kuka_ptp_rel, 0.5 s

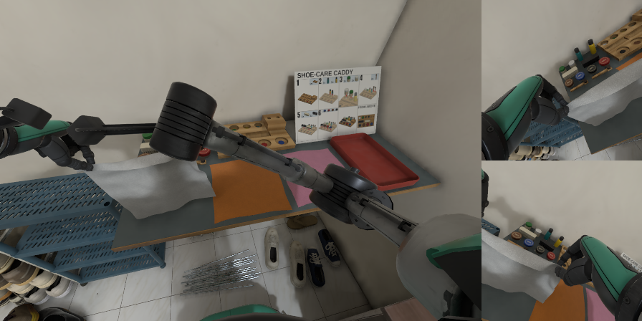R joints 56 13 -56 126 10 -110 64, 425 42 259, 29 11 -95, 95 1 30, 0, tips 15 40 123, 17 54 124, 6 45 63, -10 43 56, -22 41 51. L joints 54 83 -40 136 64 -69 55, 426 239 245, 11 -11 -99, -99 1 -11, 0, tips 17 -40 123, 17 -54 124, 7 -44 63, -10 -43 56, -22 -42 51. Torso joints 344. Base. Head -12 42. Camera 98 -17 515, 70 -16 -70, -21 -98 1

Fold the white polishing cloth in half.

R: PTP_REL {A1 0.15, A2 0.02, A3 -0.39, A4 0.99, A5 -0.63, A6 -0.62, A7 0.18}
L: PTP_REL {A1 0.46, A2 -0.11, A3 0.41, A4 0.29, A5 0.78, A6 -1.31, A7 0.20}
